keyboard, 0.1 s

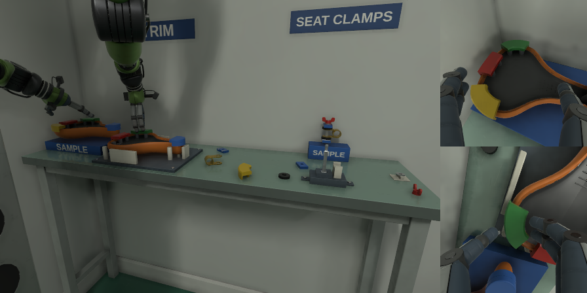R -312 191 967, 5 100 2, 13 1 -99, 47, tips 0 -32 145, 12 31 147, -12 33 150. L -585 139 973, -9 58 81, 99 12 3, 126, tips 0 75 145, 12 -74 147, -12 -74 147. Base. Camera 285, 0 28 96, 100 0 0

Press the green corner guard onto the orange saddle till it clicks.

R> a1 f2 x18 thumb 0 2 0
